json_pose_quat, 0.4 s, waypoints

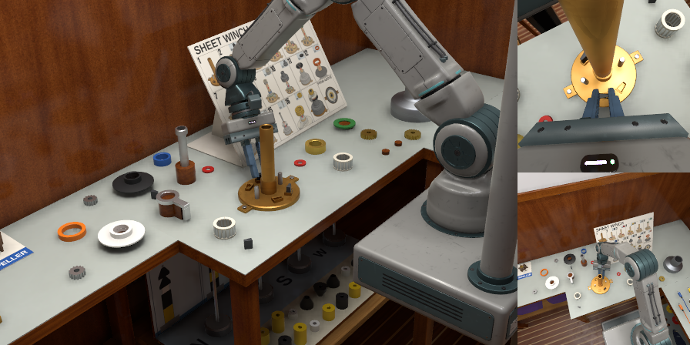R 484 122 36, -45 20 -87, 39 92 1, 15. Base. Camera -462 1132 806, 60 -64 -49, -74 -67 -4
{"arm": {"position": [0.484, 0.122, 0.036], "rotation": [0.251, -0.189, -0.948, -0.057], "gripper": 0.015}, "base": [0.000, 0.000, 0.000]}

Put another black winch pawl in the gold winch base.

{"arm": {"position": [0.485, 0.122, 0.034], "rotation": [0.252, -0.189, -0.947, -0.057], "gripper": 0.025}}
